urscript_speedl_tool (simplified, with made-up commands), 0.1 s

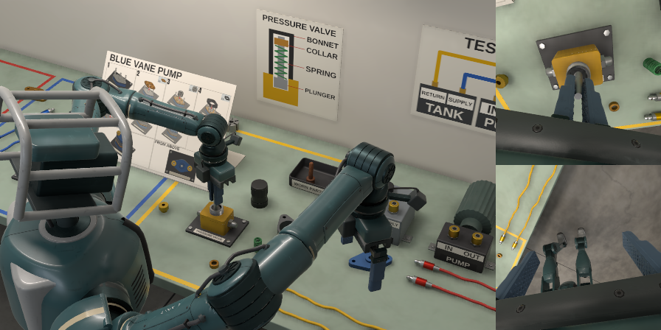R 183 961 966, 0 100 0, 29 0 -96, 110. L -97 1261 1493, 0 100 0, 62 0 -79, 11. Base. Camera 1363, -1 61 79, 100 1 0

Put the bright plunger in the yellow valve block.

right: speedl(in_tool([0.000, 0.000, 0.000, 0.00, 0.00, 0.00]), a=5)
right: rq_move(0)
left: speedl(in_tool([0.000, 0.000, 0.004, 0.01, 0.03, 0.00]), a=5)
left: rq_move(186)
set_base([0.000, 0.000, 0.00])
